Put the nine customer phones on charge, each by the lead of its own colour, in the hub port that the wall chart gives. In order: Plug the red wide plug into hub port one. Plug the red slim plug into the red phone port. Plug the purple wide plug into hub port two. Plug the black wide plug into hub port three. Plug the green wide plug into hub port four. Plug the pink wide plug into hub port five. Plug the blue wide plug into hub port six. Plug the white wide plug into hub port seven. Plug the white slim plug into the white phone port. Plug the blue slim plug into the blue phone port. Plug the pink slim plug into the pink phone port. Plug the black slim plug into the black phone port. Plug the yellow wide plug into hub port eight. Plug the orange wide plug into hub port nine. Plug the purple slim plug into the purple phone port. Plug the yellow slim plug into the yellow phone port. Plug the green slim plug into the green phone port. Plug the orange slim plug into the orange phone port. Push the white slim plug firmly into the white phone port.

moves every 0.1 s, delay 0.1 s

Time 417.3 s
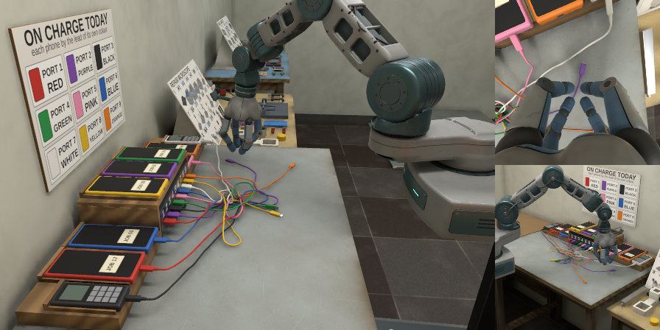C525 R492615534490599505594508534022t500479658i520500657m500520657r480500658e540509487

R492508505501514502500
R495506504501510501500
R497503502501505501500
hold
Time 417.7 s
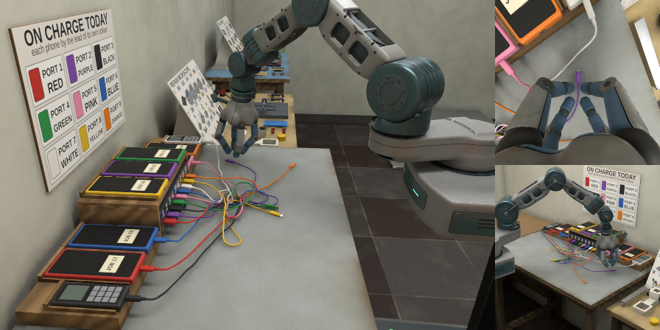C525 R489618536489599508598510516022t500479658i520500657m500520657r480500658e538512488

R500500499500500500500
hold
R500501501
R498506503
R496511505
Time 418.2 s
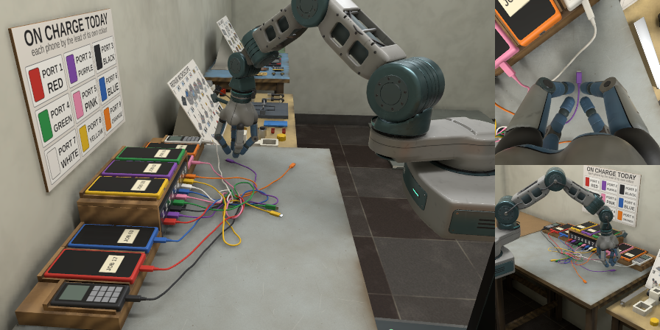C525 R489619536489599508598510515022t500479658i520500657m500520657r480500658e538513488

R496512505500501500500
R498509504
R500507502
R500506500
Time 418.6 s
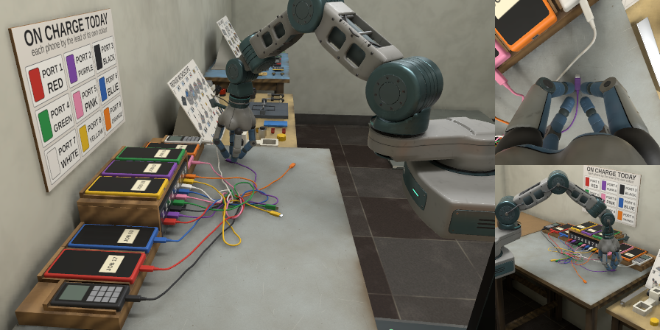C525 R488623538489599508598510515022t500479658i520500657m500520657r480500658e536516491

R499506500
R499505500
hold
hold
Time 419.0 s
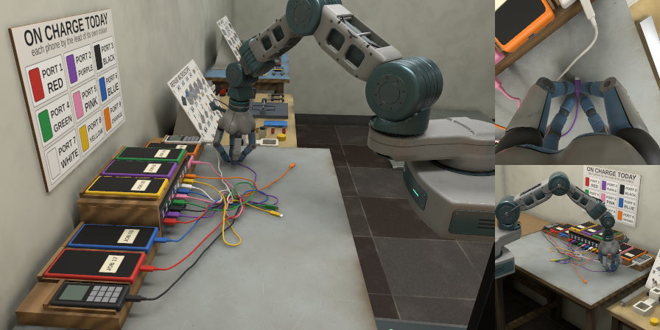C525 R488626538489599508598510515022t500479658i520500657m500520657r480500658e535518492

hold
Rt500506500i495500500m500495500r506500500
hold
Rt500506500m500495500
Rt500506500i495500500m500495500r506500500
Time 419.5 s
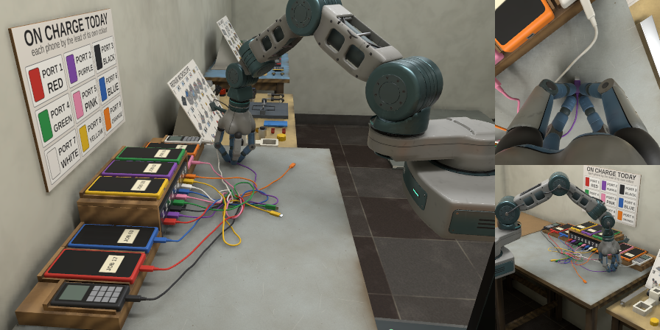C525 R488626538489599508598510515013t500484658i517500657m500516658r484500658e535518492

Rt500506500i495500500m500495500r506500500
Rt500506500i495500500m500495500r506500500
Rt500501499i500500499m500495500r506500500
Ri500500499m500494500r506500499
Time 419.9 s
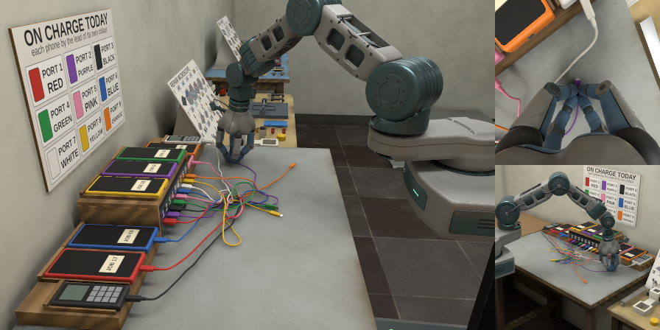C525 R488626538489599509598510515005t500488659i515500659m500512658r488500659e535518491

R500502500t500503498i497500498m500495499r504500498
Rt500514494i483500492m500485491r517500490
Rt500523488i470500482m500472480r530500479
Rt500529481i461500472m500464470r539500469
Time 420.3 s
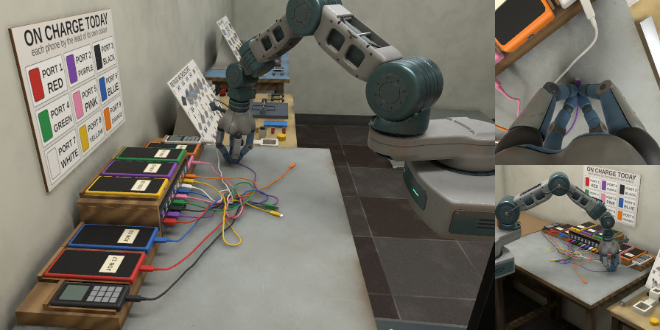C525 R488626538489599509598510515003t500488659i515500658m500510658r490500659e535518492

Ri461500471
Rr536500470
hold
hold
R500499500
